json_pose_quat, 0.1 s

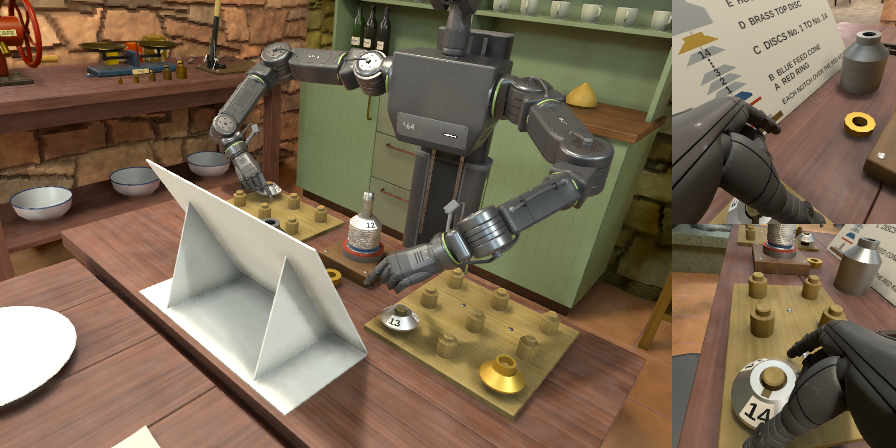R 325 -377 794, -41 34 -85, 64 77 0, 59, tips 13 -9 104, 12 87 104, 5 36 62, -8 34 55, -18 33 50. L 603 145 852, -34 -41 -84, -77 64 0, 59, tips 13 9 103, 12 -87 104, 5 -37 62, -8 -34 55, -18 -33 50. Base. Camera 1342 441 1346, -78 -45 -45, -53 84 8
{"right": {"position": [0.325, -0.377, 0.794], "rotation": [0.262, -0.325, -0.904, -0.092], "gripper": 0.059, "thumb": [0.013, -0.009, 0.104], "index": [0.012, 0.087, 0.104], "middle": [0.005, 0.036, 0.062], "ring": [-0.008, 0.034, 0.055], "little": [-0.018, 0.033, 0.050]}, "left": {"position": [0.603, 0.145, 0.852], "rotation": [0.253, 0.408, -0.869, 0.119], "gripper": 0.059, "thumb": [0.013, 0.009, 0.103], "index": [0.012, -0.087, 0.104], "middle": [0.005, -0.037, 0.062], "ring": [-0.008, -0.034, 0.055], "little": [-0.018, -0.033, 0.050]}, "base": [0.000, 0.000, 0.000]}

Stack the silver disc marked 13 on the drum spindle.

{"right": {"index": [0.012, 0.087, 0.105], "little": [-0.017, 0.033, 0.050]}, "left": {"position": [0.626, 0.183, 0.814], "rotation": [0.236, 0.495, -0.824, 0.142], "middle": [0.005, -0.037, 0.061], "ring": [-0.009, -0.034, 0.055], "little": [-0.017, -0.033, 0.049]}}
